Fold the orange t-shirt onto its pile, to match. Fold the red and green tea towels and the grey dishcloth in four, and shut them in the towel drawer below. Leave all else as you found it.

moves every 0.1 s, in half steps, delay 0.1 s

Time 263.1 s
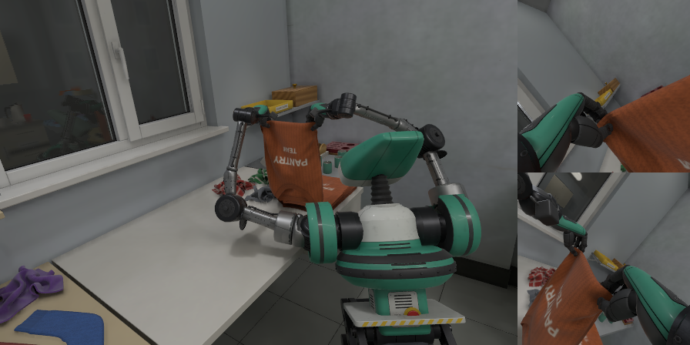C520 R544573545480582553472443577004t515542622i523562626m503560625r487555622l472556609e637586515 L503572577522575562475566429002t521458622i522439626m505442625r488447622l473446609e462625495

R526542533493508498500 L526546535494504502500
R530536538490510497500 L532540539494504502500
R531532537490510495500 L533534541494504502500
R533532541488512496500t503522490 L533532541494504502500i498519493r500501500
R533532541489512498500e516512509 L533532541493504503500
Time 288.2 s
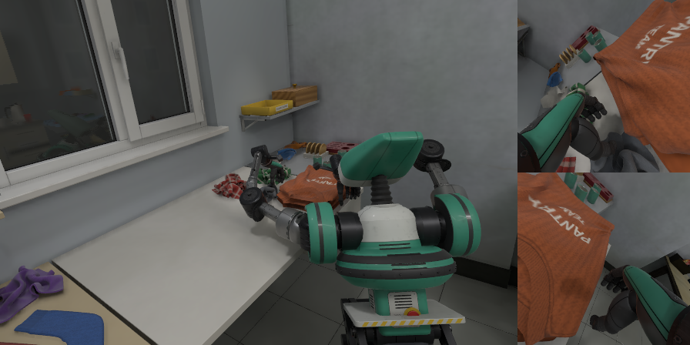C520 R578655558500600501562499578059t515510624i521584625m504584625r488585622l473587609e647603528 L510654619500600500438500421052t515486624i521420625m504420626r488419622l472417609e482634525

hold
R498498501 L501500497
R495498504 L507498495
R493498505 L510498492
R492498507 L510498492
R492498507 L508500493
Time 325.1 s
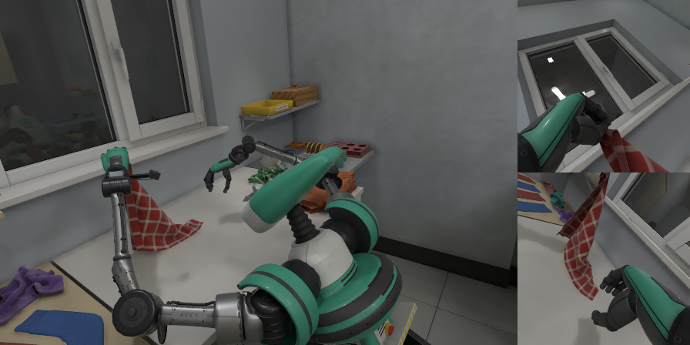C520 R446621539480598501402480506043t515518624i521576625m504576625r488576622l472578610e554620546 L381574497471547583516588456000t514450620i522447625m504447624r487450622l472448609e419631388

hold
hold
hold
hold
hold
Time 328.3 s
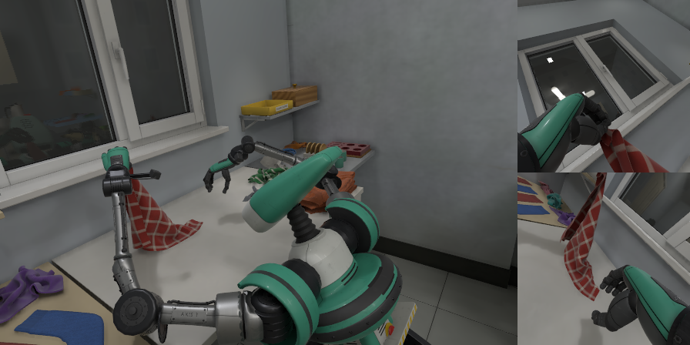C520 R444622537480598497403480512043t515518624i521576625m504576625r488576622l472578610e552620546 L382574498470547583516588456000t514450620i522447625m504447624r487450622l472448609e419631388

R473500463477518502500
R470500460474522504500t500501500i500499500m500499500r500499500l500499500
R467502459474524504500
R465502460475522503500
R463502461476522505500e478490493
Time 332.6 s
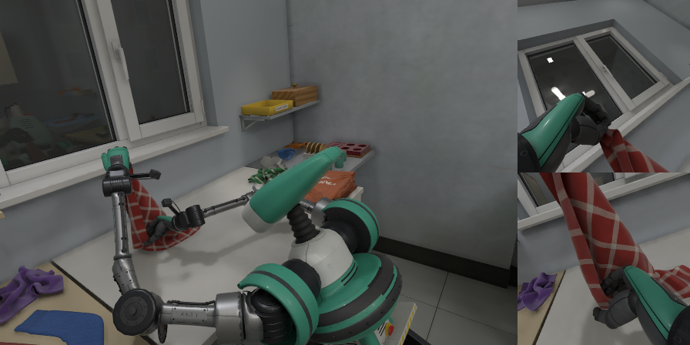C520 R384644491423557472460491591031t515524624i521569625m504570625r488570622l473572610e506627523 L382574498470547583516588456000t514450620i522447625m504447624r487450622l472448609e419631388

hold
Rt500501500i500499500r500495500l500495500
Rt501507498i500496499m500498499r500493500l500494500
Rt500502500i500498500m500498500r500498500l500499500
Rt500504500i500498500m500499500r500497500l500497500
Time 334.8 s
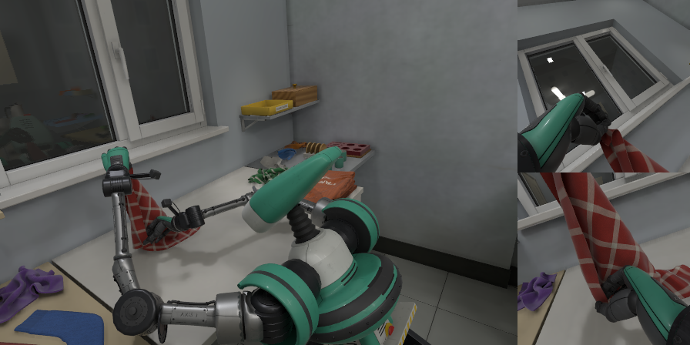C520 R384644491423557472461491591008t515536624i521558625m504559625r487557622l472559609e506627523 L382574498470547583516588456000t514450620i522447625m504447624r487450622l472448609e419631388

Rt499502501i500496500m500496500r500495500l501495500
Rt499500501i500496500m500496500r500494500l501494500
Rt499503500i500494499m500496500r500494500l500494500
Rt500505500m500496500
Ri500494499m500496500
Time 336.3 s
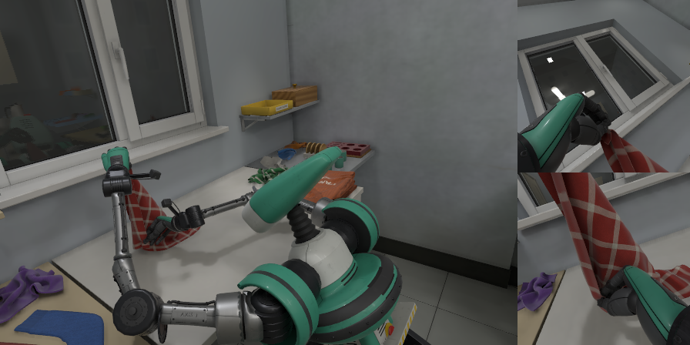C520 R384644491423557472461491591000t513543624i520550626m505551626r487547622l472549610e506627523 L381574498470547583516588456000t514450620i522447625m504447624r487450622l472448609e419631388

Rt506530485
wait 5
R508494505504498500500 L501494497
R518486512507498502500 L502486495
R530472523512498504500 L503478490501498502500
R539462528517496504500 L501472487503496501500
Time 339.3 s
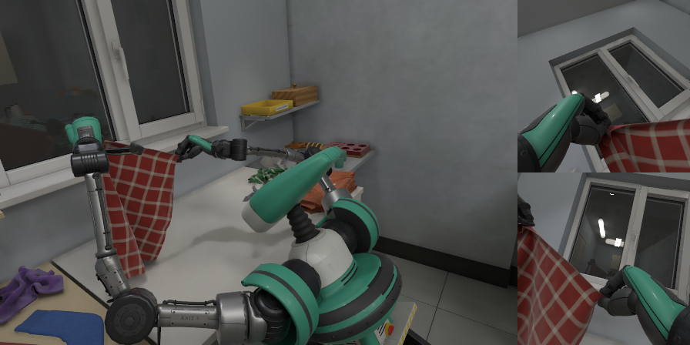C520 R424571505415552506455422543000t513544624i521550625m505551626r487547622l472549610e541602536 L383542459459540582518592464000t514450620i522447625m504447624r487450622l472448609e423619373

R522422490524494506500 L510486466501496502500
R520422490524494506500e495490491 L511486468
R521418488526494507500e492490490 L515486466503496501500
R520422486526494507500e491488488 L515488466
R518428486524494506500e487490488 L513492472503496501500
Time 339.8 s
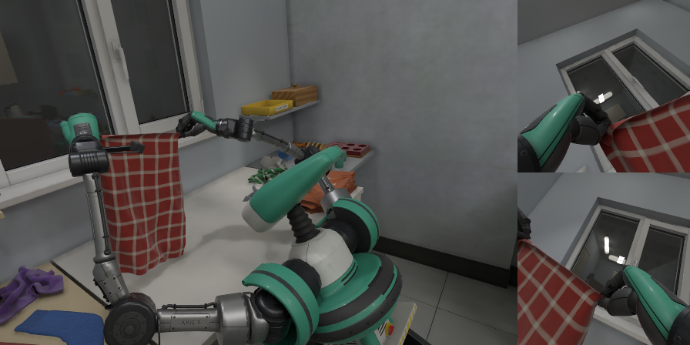C520 R429551503412546513457413523000t513544624i521550625m505552626r487547622l472549610e538599533 L386539451456539581518592466000t514450620i522447625m504447624r487450622l472448609e424619369

R515436490521496505500e485492489 L512492476
R510452494517496504500 L511494483
R509464495512498504500 L508496488502498499500
R504482494 Lm500505498r500501500
R501494497503498501500 L502498499
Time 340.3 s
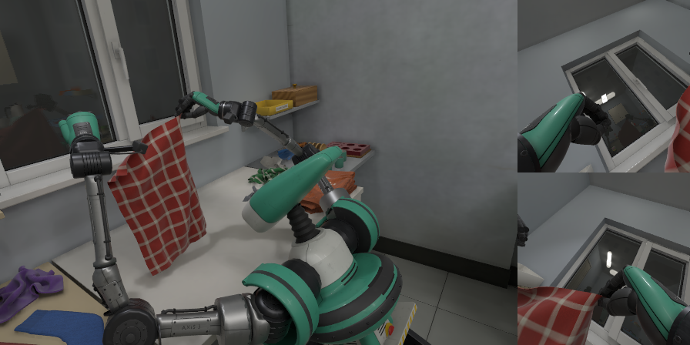C520 R432538501410541517460409508000t512544624i521550625m505552626r487547622l472549610e536597531 L388538446454537581519593468000t514449620i522446625m504447624r487450622l472448609e425620366

Lr500499500l500499500
hold
Li498515494
R501498497 Lt504487493i498513494m501504498
R501498497 L501500497t503495497i500508497m500502499
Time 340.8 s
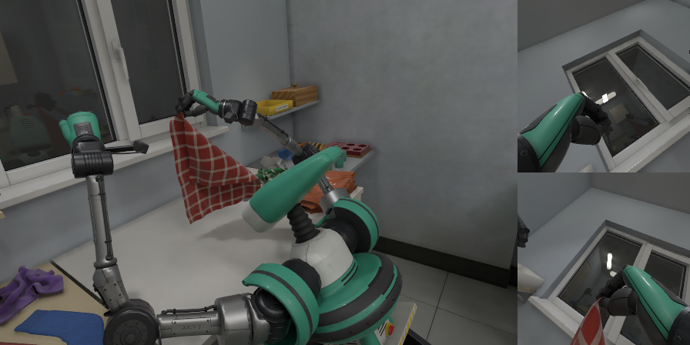C520 R432538501410541516460409507000t512544624i521550625m505552626r487547622l472549610e536597531 L388538446454537581519593468000t513449620i521446625m504447624r487449622l472448609e425620366

R501498497 Lt502503501i501504499m500500501
L501498497t501508502i501501500m500498501
Lt500508502
hold
hold
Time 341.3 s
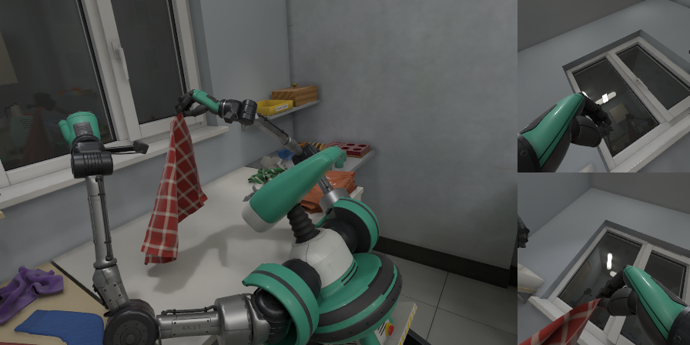C520 R432538500410541516460409507000t512544624i521550625m505552626r487547622l472549610e536597531 L388538446454537581519593468000t514456621i522446626m504445625r487449622l472448609e425620366

Lt501495499i500503499m500501500
Lt501503502i500502501m500504501
hold
Lt501502502i499502500m500503500
hold
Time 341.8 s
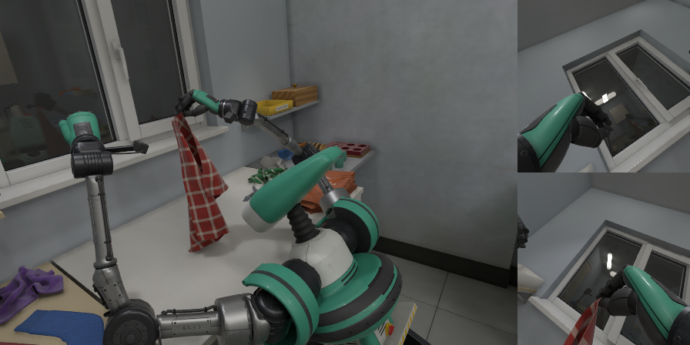C520 R432538500410541516460409507000t512544624i521550625m505552626r487547622l472549610e536597531 L388538446454537581519593468000t514460623i522448626m504449626r487449622l472448609e425620366

Lt500498500
Lt501493498i499506498m500503499
Lt503482492i499512495m501506497
Lt504475488i498516493m501508496
Lt503484493i499511495m501504497
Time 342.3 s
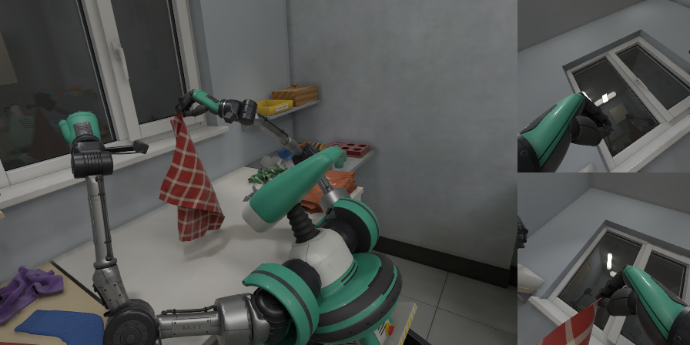C520 R432538500410541516460409507000t512544624i521550625m505552626r487547622l472549610e536597531 L388538446454537581519593468000t514456623i522450626m504451625r487449622l472448609e425620366

Lt501495497i498505498m500502499
Lt500503500i497500500m499500500
hold
hold
Lt501500500
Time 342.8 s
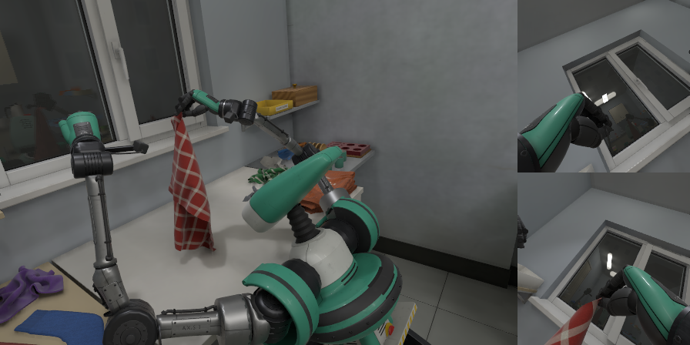C520 R432538500410541516460409507000t512544624i521550625m505552626r487547622l472549610e536597531 L388538446454537581519593468000t514458622i522450626m503451625r487449622l472448609e425620366

Li500501500m501500500
hold
hold
hold
hold
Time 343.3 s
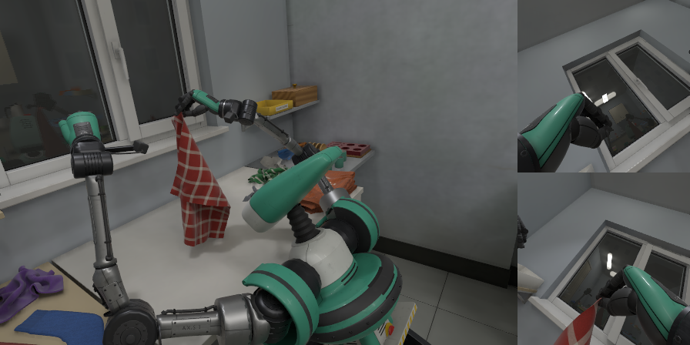C520 R432538500410541516460409507000t512544624i521550625m505552626r487547622l472549610e536597531 L388538446454537581519593468000t514458622i522449626m504450625r487449622l472448609e425620366

hold
Li499502499
hold
hold
hold
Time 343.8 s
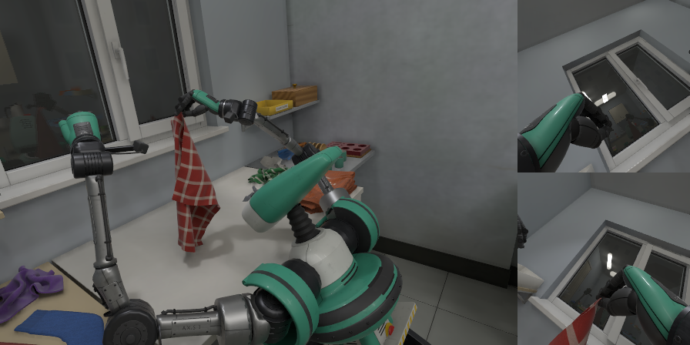C520 R432538500410541516460409507000t512544624i521550625m505552626r487547622l472549610e536597531 L388538446454537581519593468000t514458623i522450626m504450625r487449622l472448609e425620366

hold
hold
hold
hold
hold
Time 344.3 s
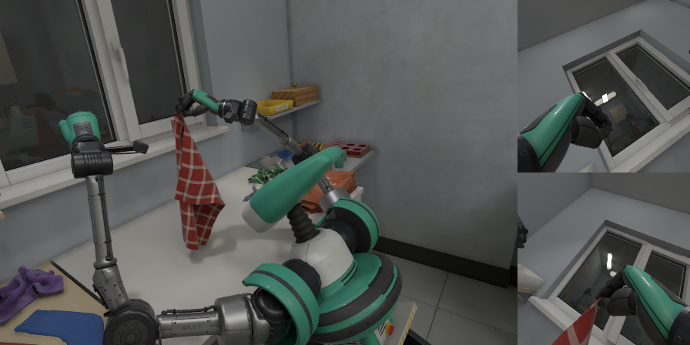C520 R432538500410541516460409507000t512544624i521550625m505552626r487547622l472549610e536597531 L388538446454537581519593468000t514458623i521449625m504450625r487449622l472448609e425620366

hold
hold
hold
hold
hold
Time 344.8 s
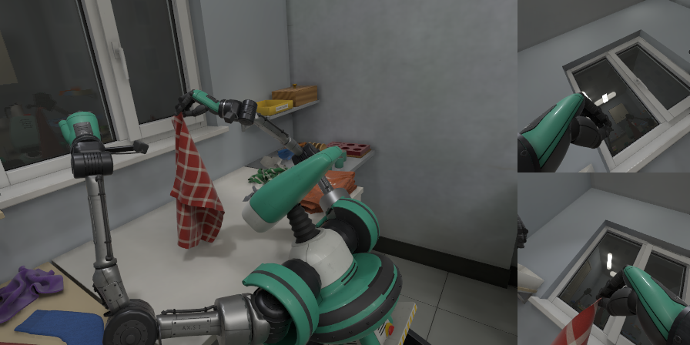C520 R432538500410541516460409507000t512544624i521550625m505552626r487547622l472549610e536597531 L388538446454537581519593468000t514458623i521449625m504450625r487449622l472448609e425620366

hold
Li500501500
hold
hold
Li500502499
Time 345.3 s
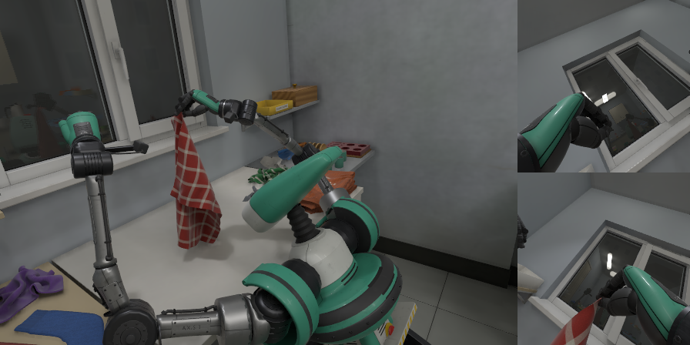C520 R432538500410541516460409507000t512544624i521550625m505552626r487547622l472549610e536597531 L388538446454537581519593468000t514458623i522449626m504450625r487449622l472448609e425620366

hold
hold
hold
hold
hold
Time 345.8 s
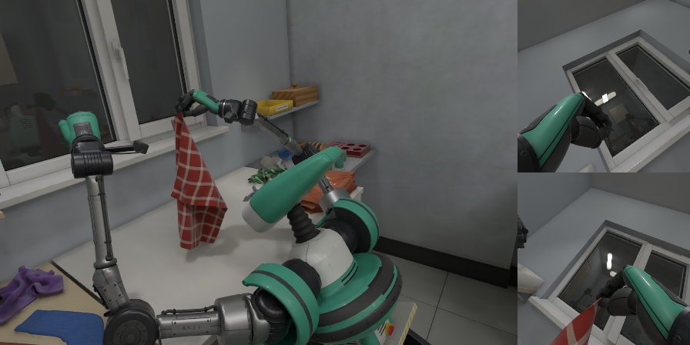C520 R432538500410541516460409507000t512544624i521550625m505552626r487547622l472549610e536597531 L388538446454537581519593468000t514458623i522449626m504450625r487449622l472448609e425620366

hold
hold
hold
hold
hold
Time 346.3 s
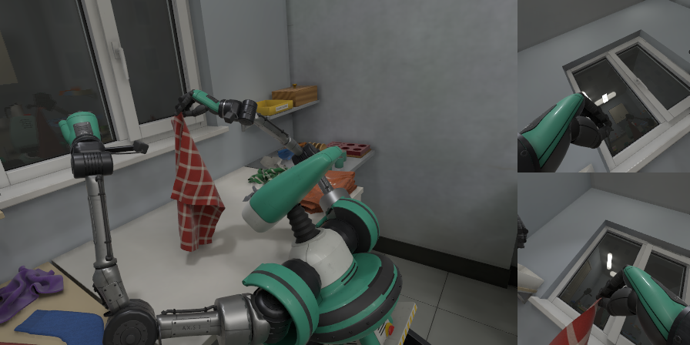C520 R432538500410541516460409507000t512544624i521550625m505552626r487547622l472549610e536597531 L388538446454537581519593468000t514458623i522449626m504450625r487449622l472448609e425620366

hold
hold
hold
hold
hold
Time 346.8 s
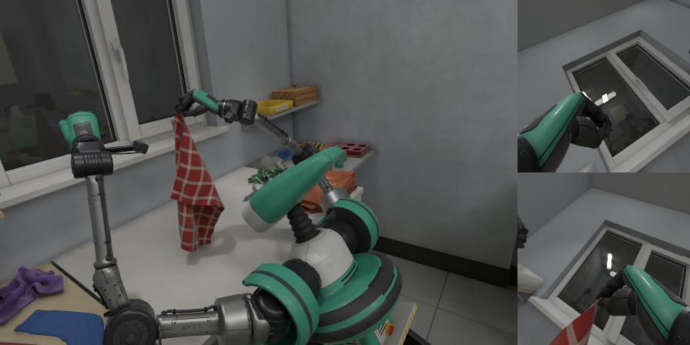C520 R432538500410541516460409507000t512544624i521550625m505552626r487547622l472549610e536597531 L388538446454537581519593468000t514458623i522449626m504450625r487449622l472448609e425620366

Lt501499500i499502500
hold
hold
Li500503499
hold
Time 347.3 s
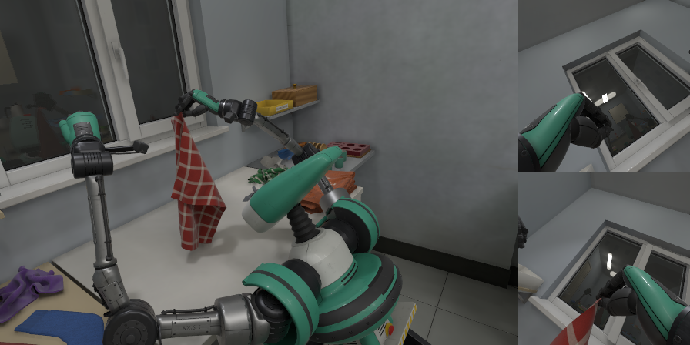C520 R432538500410541516460409507000t512544624i521550625m505552626r487547622l472549610e536597531 L388538446454537581519593468000t514458623i521449626m504450625r487449622l472448609e425620366

hold
hold
hold
hold
hold
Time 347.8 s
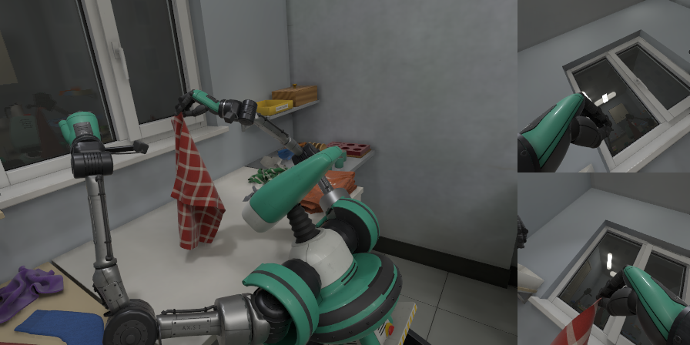C520 R432538500410541516460409507000t512544624i521550625m505552626r487547622l472549610e536597531 L388538446454537581519593468000t514458623i522450626m504450625r487449622l472448609e425620366

hold
hold
hold
hold
hold
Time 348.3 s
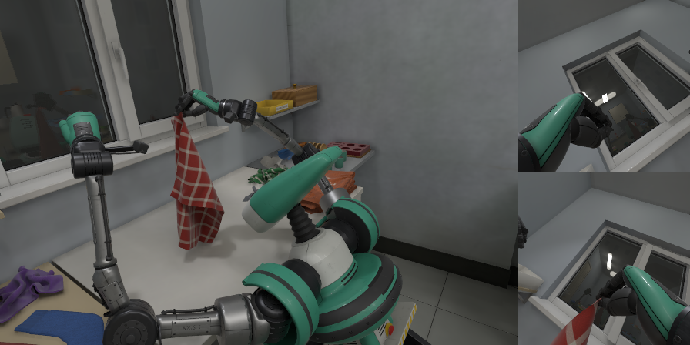C520 R432538500410541516460409507000t512544624i521550625m505552626r487547622l472549610e536597531 L388538446454537581519593468000t514458623i522450626m504450625r487449622l472448609e425620366

hold
L503508501497500497500
L503518501493502492500
L501530504488502485500t500501500i500499500m500499500r500498500l500498500
L500540506486502480500t500503500i500496500m500496500r500496500l500496500
L504550509484502474500t500508501i500495499m500493500r500492500l500492500
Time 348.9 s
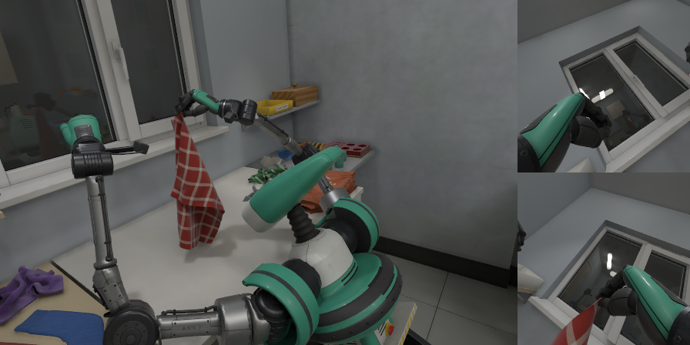C520 R432538500410541516460409507000t512544624i521550625m505552626r487547622l472549610e536597531 L389543446458545579525589462000t514459623i522449626m504450625r487448622l472447609e425620366

L504556511482502470500t500504501i500493501r500496500l500495500
L505556513482502470500t501507501i499491500m500491500r500493500l500492500e502500495
L505554513484502470500t501503501i499495500m500495500r500497500l500496500e504496494
L508552514487502471500t501506500i499494499m500493500r500493500l500493500e501498497
L504554516488502470500t500503500i500498500m500498500r500497500l500498500
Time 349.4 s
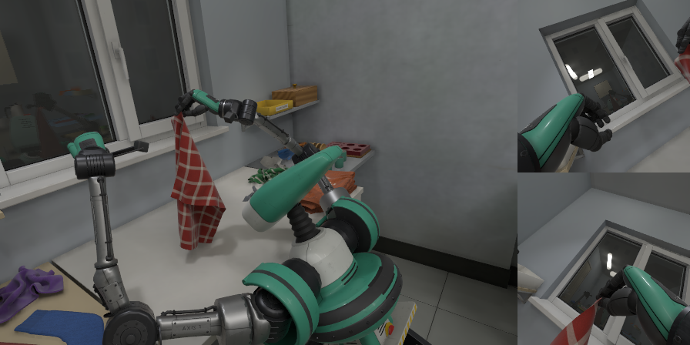C520 R432538500410541516460409507000t512544624i521550625m505552626r487547622l472549610e536598531 L390558449474565571545574450013t515467624i521439625m504439625r487439622l472437609e425620365

L507548519490504469500t500506500i500494500m500495500r500494500l500495500
L508550516490502469500t500503500i500497500m500497500r500497500l501497500
L509550518493502471500t500504500i500496500m500496500r500496500l501496500
L508548521496502472500
L509546522499502468500t500503500i500497500m500497500r500498500l500497500
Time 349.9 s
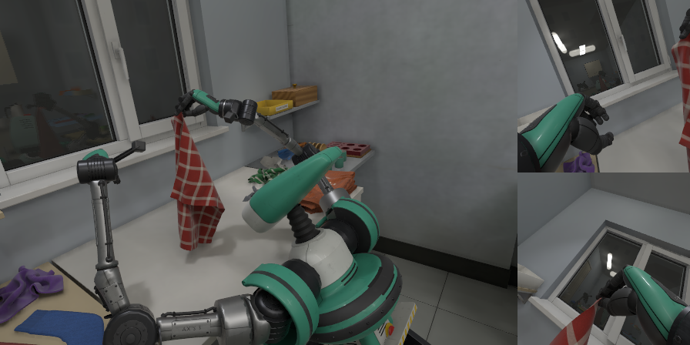C520 R432538500410541516460409507000t512544624i521550625m505552626r487547622l472549610e536597531 L393572454494574567561555444024t515473624i521433625m504434625r487433622l473431610e424622366

L510544522499500468500t500503500m500497500r500498500
L512544525499500468500i500498500
L513544527501498470500t500502500i500498500m500498500r500498500l500498500
L515544528503496469500
L515542528504494466500t500502500i500498500m500498500r500498500l500498500
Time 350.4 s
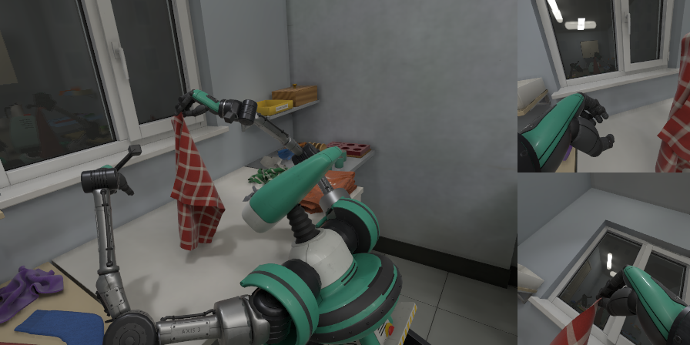C520 R432538500410541516460409507000t512544624i521550625m505552626r487547622l472549610e536597531 L396583460515573567575536444031t515476624i521430625m504430625r487430622l473428610e423626366

L518540530506494466500
L519538531507494467500r500498500l500498500e500514494
L516534530507494469500i500499500e502508493
L515528527508494471500t500501500m500499500e500510496
L514520520507494478500
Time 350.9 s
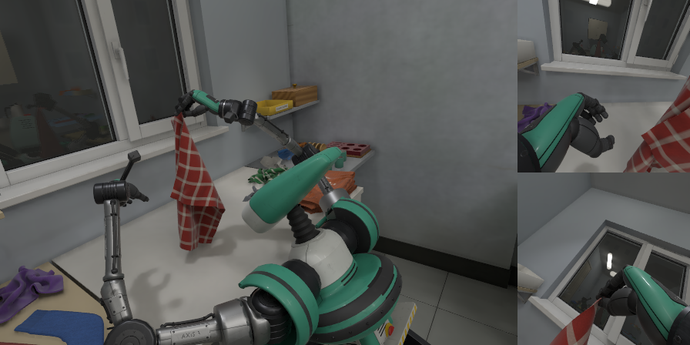C520 R431538500410541516460409507000t512544624i521550625m505552626r487547622l472549610e537597531 L401593469531562572585515450034t515478624i521428625m504428625r487427622l473425610e423630365

L509516513503496486500
L505506507502498493500
hold
L502498499
hold
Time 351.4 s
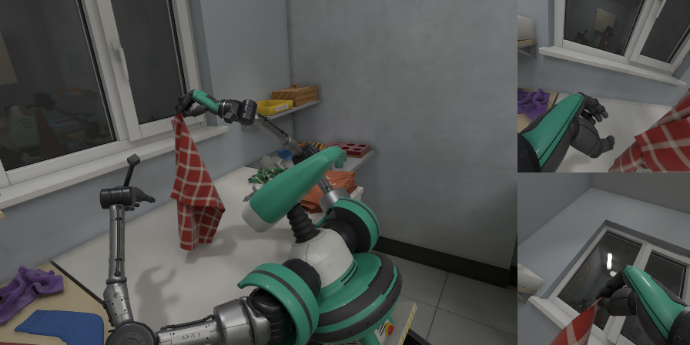C520 R432538500410541516460409507000t512544624i521550625m505552626r487547622l472549610e536597531 L403595471535557574587508452036t515478624i521428625m504427625r487427622l473425610e423631365

hold
hold
hold
L500498500
hold
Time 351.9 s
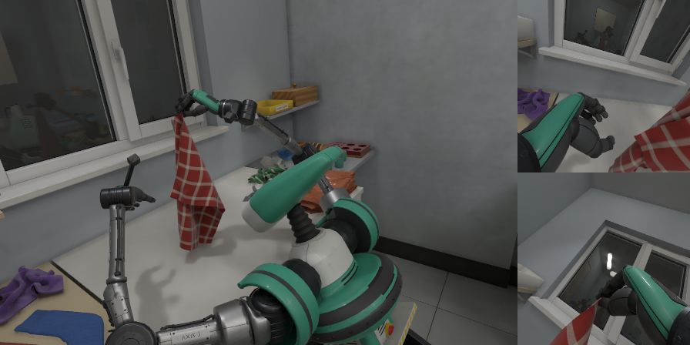C520 R432538500410541516460409507000t512544624i521550625m505552626r487547622l472549610e536597531 L402595471535557574587509452036t515478624i521428625m504427625r487427622l473425610e423631365

hold
L500500500
hold
L499498503500502500500
L496492506498506501500
L494486513496512501500
L492482518496518501500
L492482523494522502500
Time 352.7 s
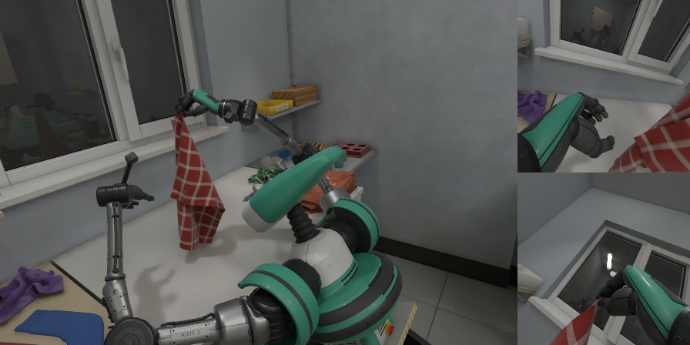C520 R432538500410541516460409507000t512544624i521550625m505552626r487547622l472549610e536597531 L401594473539559571584508447036t515478624i521428625m504427625r487427622l473425610e421629370

L490482525493526503500
L496482527491528504500
L500484528491530504500
L504486526491530504500
L507490525493528503500
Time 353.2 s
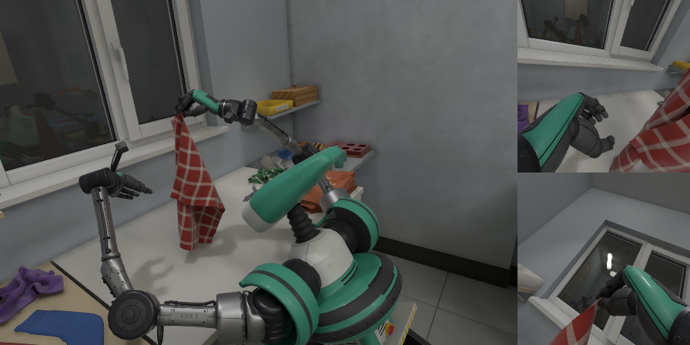C520 R432538500410541516460409507000t512544624i521550625m505552626r487547622l472549610e536597531 L400590479553565555568505427036t515478624i521428625m504427625r487427622l473425610e420623387

L511494524493528503500
L513494523491528505500
L515494522491528505500
L518496523491528505500
L521500522491530505500
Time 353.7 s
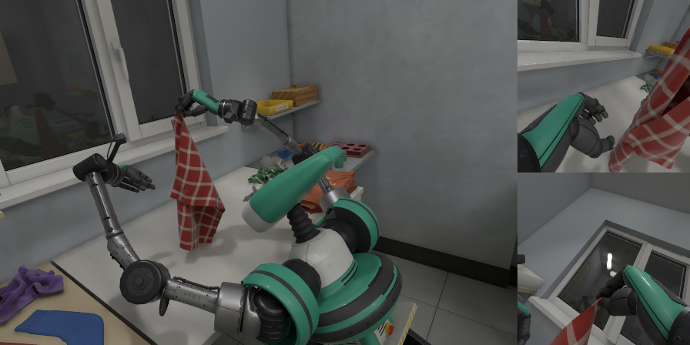C520 R432538500410541516460409507000t512544624i521550625m505552626r487547622l472549610e536597531 L404588485562570535547501412036t515478624i521428625m504427625r487427622l473425610e424615402

L528504522490532508500
L533512519490534508500
L541518518490532508500
L543522516493526505500t500498500i500501500l500501500
L540526510497514503500t501494500i500503500m500501500
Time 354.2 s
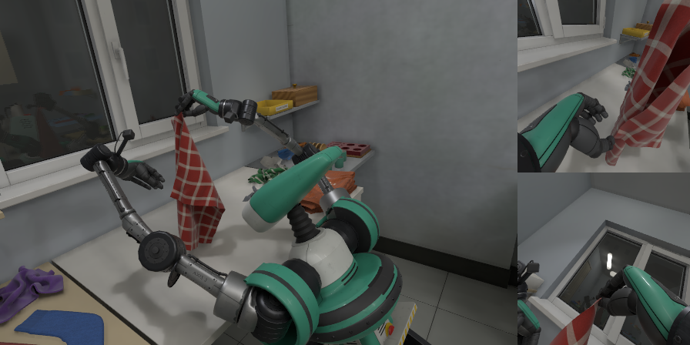C520 R432538500410541516460409507000t512544624i521550625m505552626r487547622l472549610e536597531 L412592489564576510521496402036t515478624i521428625m504427625r487427622l473425610e430609415

L538530505498506501500t500500501i500501500m500500501r500501500
L533530498t500496500i500503500m500502500e471542468
L529526497t500502500i500499500m500502500r500502500l500501500
L522520496t500501500i500499500
L514512497i500499500
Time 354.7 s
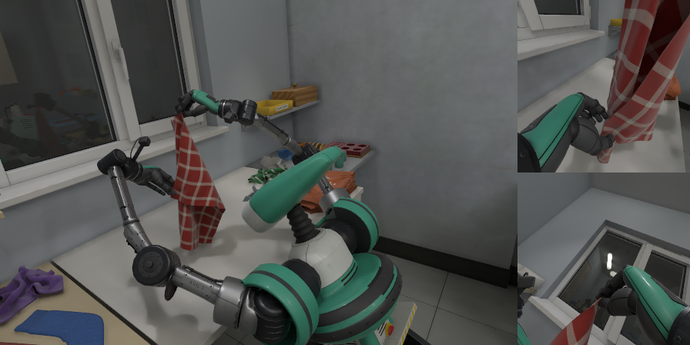C520 R432538500410541516460409507000t512544624i521550625m505552626r487547622l472549610e536597531 L421599490564577506516495401031t515475624i521430625m504429625r487429622l473426610e424619408

hold
L502500499
hold
hold
hold
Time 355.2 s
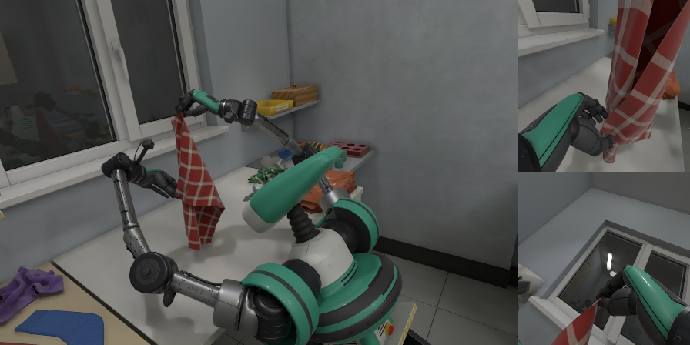C520 R432538500410541516460409507000t512544624i521550625m505552626r487547622l472549610e536597531 L422600489564576506516495401032t515476624i521429625m504430625r487429622l473427610e424620408

hold
hold
hold
hold
hold
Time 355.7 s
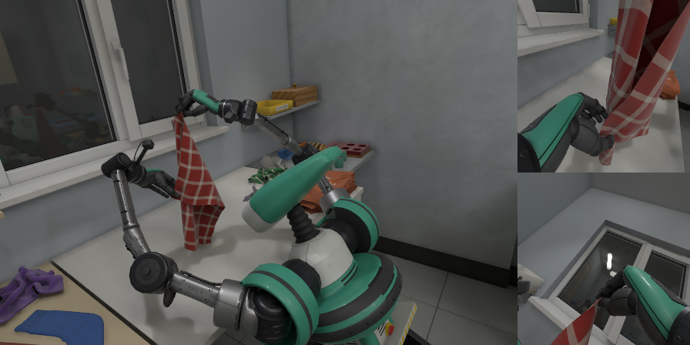C520 R432538500410541516460409507000t512544624i521550625m505552626r487547622l472549610e536597531 L422600489564576506516495401032t515476624i521429625m504430625r487429622l473427610e424620408

hold
hold
hold
hold
hold
